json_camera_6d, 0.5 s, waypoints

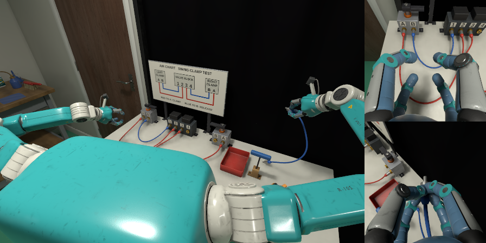R 454 -54 770, -23 7 97, 82 56 15, 4, tips 0 -2 120, 5 0 122, 0 15 122, -15 0 122. L -327 -27 969, 46 5 89, 77 -52 -38, 37, tips 0 25 123, 25 0 123, 0 -25 123, -25 0 123. Base. Camera 719, -4 -83 -55
{"right": {"position": [0.454, -0.054, 0.770], "rotation": [0.531, -0.826, 0.187, 0.815, 0.559, 0.153], "gripper": 0.004, "thumb": [0.000, -0.002, 0.120], "index": [0.005, 0.000, 0.122], "middle": [0.000, 0.015, 0.122], "ring": [-0.015, 0.000, 0.122]}, "left": {"position": [-0.327, -0.027, 0.969], "rotation": [-0.440, -0.855, 0.275, 0.769, -0.517, -0.375], "gripper": 0.037, "thumb": [0.000, 0.025, 0.123], "index": [0.025, 0.000, 0.123], "middle": [0.000, -0.025, 0.123], "ring": [-0.025, 0.000, 0.123]}, "base": [0.000, 0.000, 0.000]}

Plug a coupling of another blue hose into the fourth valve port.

{"right": {"position": [0.438, -0.157, 0.702], "rotation": [0.563, -0.817, 0.124, 0.800, 0.576, 0.167], "gripper": 0.000, "thumb": [0.000, 0.020, 0.101], "index": [-0.030, 0.000, 0.087], "middle": [0.000, -0.019, 0.094], "ring": [0.019, 0.000, 0.094]}, "left": {"position": [-0.327, -0.027, 0.969], "rotation": [-0.439, -0.854, 0.278, 0.769, -0.517, -0.376], "gripper": 0.037, "thumb": [0.000, 0.025, 0.123], "index": [0.025, 0.000, 0.123], "middle": [0.000, -0.026, 0.123], "ring": [-0.025, 0.000, 0.124]}, "base": [0.000, 0.000, 0.000]}
